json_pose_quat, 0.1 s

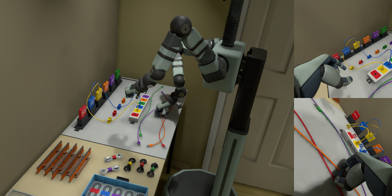R 341 62 -3, 0 0 -100, 94 34 0, 5, tips 15 27 90, 15 52 91, 5 36 63, -8 33 56. L 436 301 220, 5 -46 -89, -99 -12 1, 14, tips 13 -21 104, 13 -58 106, 5 -36 62, -8 -34 56. Base. Camera -74 1596 945, 28 -84 -46, -93 -36 10
{"right": {"position": [0.341, 0.062, -0.003], "rotation": [0.002, -0.575, -0.818, 0.001], "gripper": 0.005, "thumb": [0.015, 0.027, 0.090], "index": [0.015, 0.052, 0.091], "middle": [0.005, 0.036, 0.063], "ring": [-0.008, 0.033, 0.056]}, "left": {"position": [0.436, 0.301, 0.220], "rotation": [0.160, 0.729, -0.642, 0.174], "gripper": 0.014, "thumb": [0.013, -0.021, 0.104], "index": [0.013, -0.058, 0.106], "middle": [0.005, -0.036, 0.062], "ring": [-0.008, -0.034, 0.056]}, "base": [0.000, 0.000, 0.000]}

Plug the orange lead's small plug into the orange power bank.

{"right": {"position": [0.340, 0.062, -0.004], "rotation": [0.002, -0.574, -0.819, 0.003], "gripper": 0.000, "thumb": [0.015, 0.031, 0.090], "index": [0.016, 0.047, 0.092]}, "left": {"gripper": 0.013, "thumb": [0.012, -0.020, 0.105], "ring": [-0.008, -0.033, 0.055]}}
